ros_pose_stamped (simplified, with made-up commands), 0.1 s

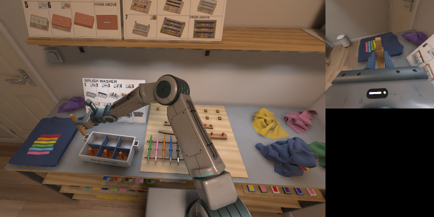R 462 626 210, 7 92 -39, 99 -11 -8, 23. Base. Camera 5 155 801, 69 3 -72, 5 -100 0
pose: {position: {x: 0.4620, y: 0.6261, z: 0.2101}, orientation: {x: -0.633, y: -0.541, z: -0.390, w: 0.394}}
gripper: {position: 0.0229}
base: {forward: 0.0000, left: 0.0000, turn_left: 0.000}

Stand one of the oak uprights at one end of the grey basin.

pose: {position: {x: 0.4609, y: 0.6312, z: 0.1947}, orientation: {x: -0.628, y: -0.539, z: -0.392, w: 0.401}}
gripper: {position: 0.0004}
base: {forward: 0.0001, left: 0.0000, turn_left: 0.000}
